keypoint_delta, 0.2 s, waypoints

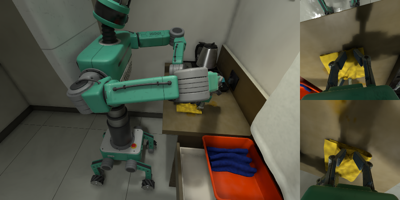R 292 607 665, -7 98 20, -8 20 -98, 24. L 174 611 720, 14 99 -1, 9 0 100, 21. Base. Camera 1400, 0 64 77, 100 1 0

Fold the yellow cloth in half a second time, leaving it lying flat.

R498505486504484535503500525 L501502501499500503498499494 B501500500
